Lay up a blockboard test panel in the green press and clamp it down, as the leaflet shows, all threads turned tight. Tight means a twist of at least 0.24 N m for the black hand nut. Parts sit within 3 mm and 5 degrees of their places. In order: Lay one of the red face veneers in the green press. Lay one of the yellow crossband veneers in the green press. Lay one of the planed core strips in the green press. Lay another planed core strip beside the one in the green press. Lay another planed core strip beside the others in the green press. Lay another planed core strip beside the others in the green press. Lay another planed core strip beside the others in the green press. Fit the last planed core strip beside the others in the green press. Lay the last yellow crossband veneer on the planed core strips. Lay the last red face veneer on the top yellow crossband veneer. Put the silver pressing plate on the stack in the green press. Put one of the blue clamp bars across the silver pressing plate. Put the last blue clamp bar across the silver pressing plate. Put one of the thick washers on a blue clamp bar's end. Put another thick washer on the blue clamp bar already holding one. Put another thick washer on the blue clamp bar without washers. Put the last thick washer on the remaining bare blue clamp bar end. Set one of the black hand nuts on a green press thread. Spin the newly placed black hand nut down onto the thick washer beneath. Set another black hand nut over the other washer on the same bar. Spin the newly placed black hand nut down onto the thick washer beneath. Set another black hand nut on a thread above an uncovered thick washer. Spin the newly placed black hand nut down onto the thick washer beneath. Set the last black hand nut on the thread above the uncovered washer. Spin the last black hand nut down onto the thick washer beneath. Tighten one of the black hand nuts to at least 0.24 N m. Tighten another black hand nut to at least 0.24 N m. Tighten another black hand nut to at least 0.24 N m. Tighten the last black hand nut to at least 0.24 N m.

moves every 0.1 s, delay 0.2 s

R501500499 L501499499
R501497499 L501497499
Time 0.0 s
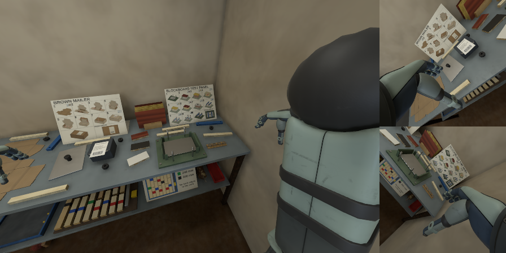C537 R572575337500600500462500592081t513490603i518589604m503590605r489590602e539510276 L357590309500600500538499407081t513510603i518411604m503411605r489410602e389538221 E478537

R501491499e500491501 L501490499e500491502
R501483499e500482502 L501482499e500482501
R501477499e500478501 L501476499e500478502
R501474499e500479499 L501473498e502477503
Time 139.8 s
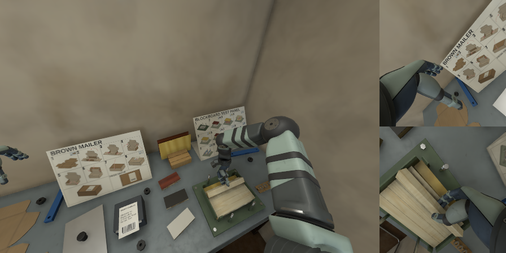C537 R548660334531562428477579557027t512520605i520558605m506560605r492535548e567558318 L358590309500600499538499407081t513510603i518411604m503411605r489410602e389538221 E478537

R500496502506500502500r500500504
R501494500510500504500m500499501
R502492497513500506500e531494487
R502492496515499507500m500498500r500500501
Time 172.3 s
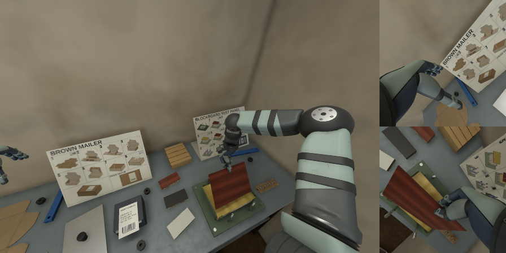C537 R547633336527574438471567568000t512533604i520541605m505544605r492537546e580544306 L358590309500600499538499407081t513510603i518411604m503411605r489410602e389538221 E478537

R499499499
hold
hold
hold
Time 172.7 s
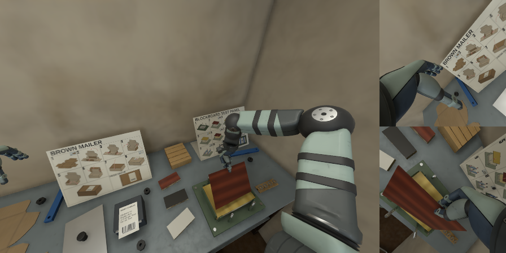C537 R547632336527574438471567568000t512533604i520541605m505544605r492537546e580544306 L358590309500600499538499407081t513510603i518411604m503411605r489410602e389538221 E478537

R501508496498501493500
R501517494496503488500
R500519495497503489500
R501517495498502492500
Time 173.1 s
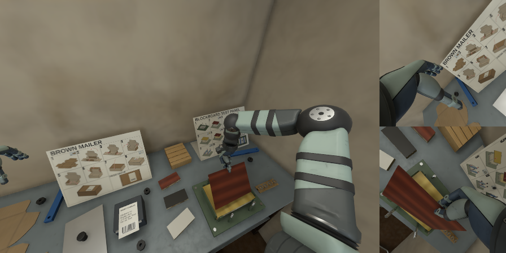C537 R547634335529572437474569567000t512533604i520541605m505544605r492537546e577544308 L358590309500600499538499407081t513510603i518411604m503411605r489410602e389538221 E478537

R503515495499501495500
R504513495t503512495i498494497m500496497
R503508496t501504499i499498499m500498499
Rt500499500i500501500m500501500
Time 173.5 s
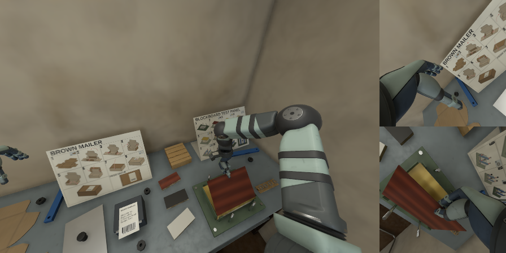C537 R548642333536565434486574565000t512533604i520541605m505544605r492537546e570546312 L358590309500600499538499407081t513510603i518411604m503411605r489410602e389538221 E478537

hold
Ri500501500m500501500
Rt500499500i500501500m500501500
Rt500497500i500503500m500503500
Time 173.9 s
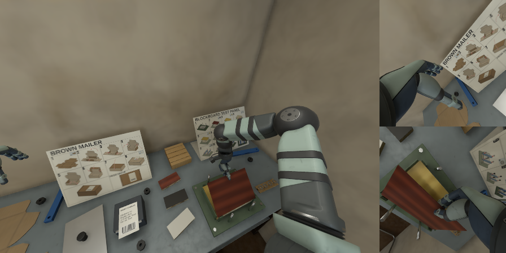C537 R548644333536565434486574565000t512531605i520543605m505545605r492537546e569548313 L358590309500600499538499407081t513510603i518411604m503411605r489410602e389538221 E478537

Rt500494500i500509500m500507500r500499503
Rt500496500i500508500m500506500r500499504
Rr500499504
R500500500500499501500t501501500r500499505
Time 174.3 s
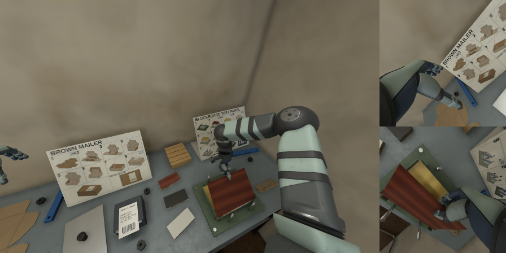C537 R548644333536565434486574565010t512527605i520548605m505550605r492536548e569548313 L358590309500600499538499407081t513510603i518411604m503411605r489410602e389538221 E478537

R498502504500498506500r500499504
R497505508501497511500r500499504
R497509510501497511500
R497514510501498507500
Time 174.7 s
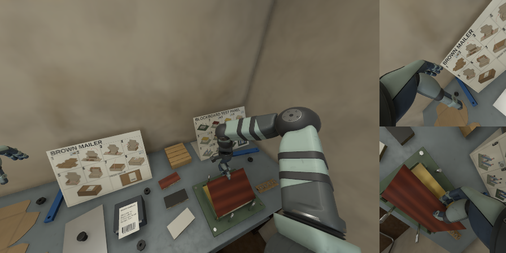C537 R547645334533568434480573565013t513527605i520552605m505552606r492534553e571548313 L358590309500600499538499407081t513510603i518411604m503411605r489410602e389538221 E478537

R496519509
R495521509501500501500m500499500
R496523507
R498522505
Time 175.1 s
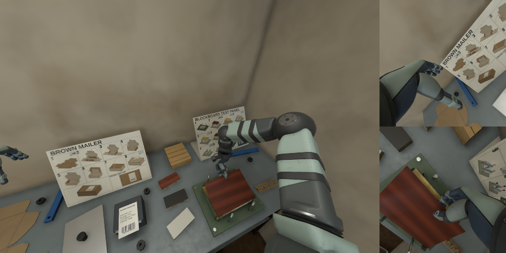C537 R545652339529571436472571565012t513527605i520552605m505552606r492534555e572553314 L358590309500600499538499407081t513510603i518411604m503411605r489410602e389538221 E478537

R498514506
R497505508
R496501509
R496500509
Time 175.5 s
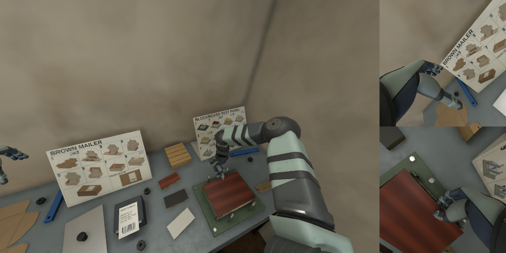C537 R543660342529571436472570565012t513527605i520552605m505552606r492534555e568559318 L358590309500600499538499407081t513510603i518411604m503411605r489410602e389538221 E478537

R497499505
hold
hold
hold
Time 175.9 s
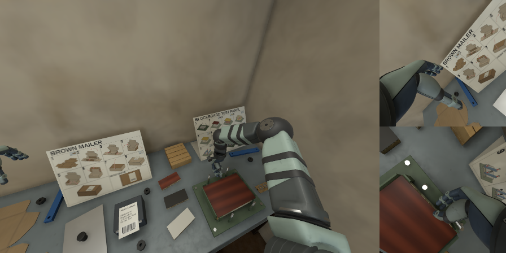C537 R542660345529571436472570566012t513527605i520552605m505551606r492534555e564560319 L358590309500600499538499407081t513510603i518411604m503411605r489410602e389538221 E478537

hold
Li501500500r500507501
Lm501500500r500532497
Li502500500m502500500r501553476
Lr502546460
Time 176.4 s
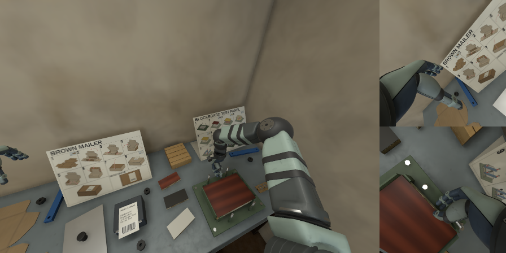C537 R542660345529571436472570566012t513527605i520552605m505551606r492534555e564560319 L358590309500600499538499407081t513510603i518411604m503411605r489411602e389538221 E478537

Lr501523459
hold
Lr501499491
Lr501499497
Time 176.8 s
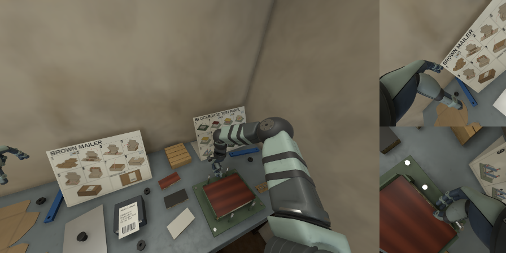C537 R542660345529571436472570566012t513527605i520552605m505551606r492534555e564560319 L358590309500600499538499407081t513510603i520411604m505411605r491467566e389538221 E478537

E508503
Lr500500499 E532513
E564526
E594538
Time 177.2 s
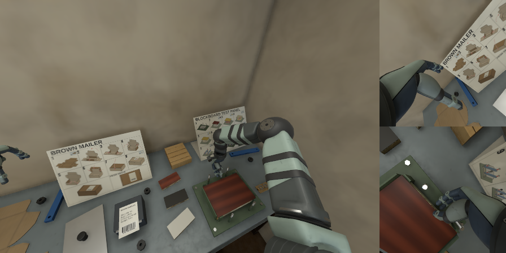C537 R543660345528571436472570566012t513527605i520552605m505551606r492534555e565560318 L358590310500600499537499407081t513511603i520411604m505411605r492466556e389538222 E478537

E612544
E611544
E592536
E558523
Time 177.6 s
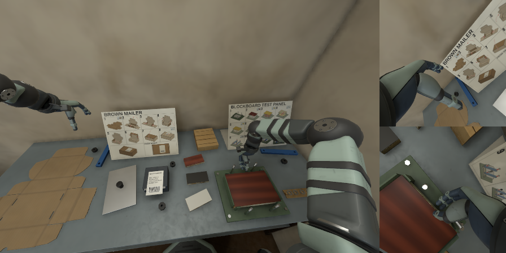C545 R581657325505571430496570571012t513527605i520552605m505551606r492534555e593556293 L396586355500600499503499400081t513511603i520411604m505411605r492466556e394535261 E498545

hold
hold
hold
hold
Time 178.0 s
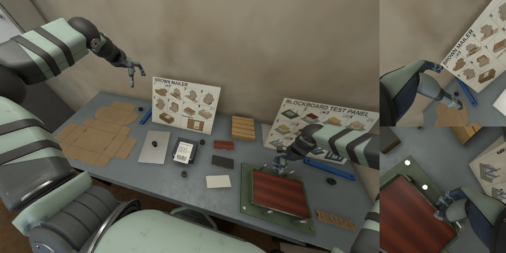C552 R608654297483571432519570569012t513527605i520552605m505551606r492534555e609554262 L441583383500600499472499404081t513511603i520411604m505411605r492466556e411532294 E516552

hold
hold
R500488498e501496497
R500475499501500500500t500498500i499501500m500502500e502489492 L500501497t500498501i500504501m500502500
R496462501505499499500t500495500i499504500m500505500 L501509492500503500500t500495501i500508501m500505500
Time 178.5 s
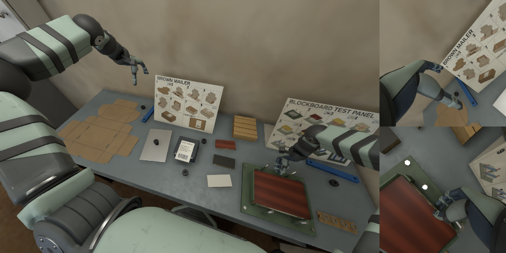C553 R608653296482571432520570568012t513527605i520552605m505551606r492534555e609553261 L443583384500600499471499404081t513511603i520411604m505411605r492466556e411532295 E517553

R492452503509498498500t500492500i500508500m500508500 L502519486500506500500t500492501i500510501m500508500
R487449505513497497500t500490500i500509500m500509500 L502531480501511500500t500490501i500510500m500510500
R484452507516497496500t500493500 L503539475501515500500t500490500i500510500m500511500
R483455509517496496500 L504542474500517500500t500489500i500511500m500511500
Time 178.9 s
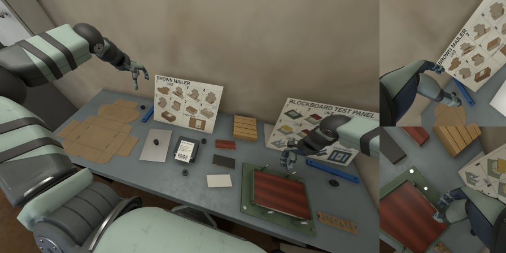C553 R606635298485578440520562576024t513522605i520558605m505558606r492534555e611544253 L443589380500600499464499407073t513504604i520421606m505417605r492466556e408534294 E517553

R483459510517496496500 L505540475500518500500t500489500i500504500m500511500
R484461510517497497500 L505538477500518500500t500495500i500504500m500505500
R485460509517497497500e503492477 L505537477500518500500t500496500m500504500
R484459509517496497500 L504537477500518500500
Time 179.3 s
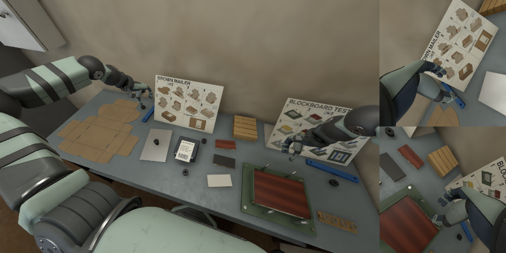C553 R599616303493592462518538591033t513516605i520562605m505562606r492534555e612534240 L445608369499600500441500419048t513491605i520431606m505431605r492466556e398543291 E517553

R483458509517496498500 L504536477500518500500t500490499i500505499m500506499r500500498
R483459510515496498500 L504536477500518500500t500499500i500501500m500501500r499500500
R484462509513497498500 L504537476500518499500r500500501e496518502
R488472507509498499500 L504538476500518500500r500500501
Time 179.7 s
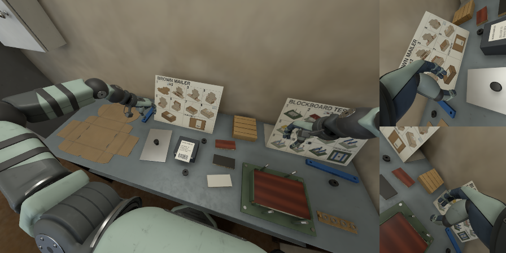C553 R593600308498599485514516598034t513516605i520562605m505562606r492534555e613531229 L447623361499600500423500436041t513487605i520434605m505434605r492466555e393552290 E517553

R493482504505499500500 L504540475500517500500
R497490502502500500500 L505539476500515500500
R499495500501500500500 L504536477500513500500
R500498499 L503526483500509500500
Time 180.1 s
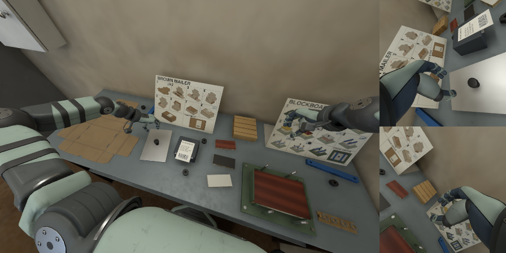C553 R588587312500600499511501599034t513516605i520562605m505562606r492534555e612527226 L449643349500600500408500462042t513488605i520434606m505434605r492466556e392558291 E517553

L502515489500505500500
L501507493500503500500
L500504496
hold
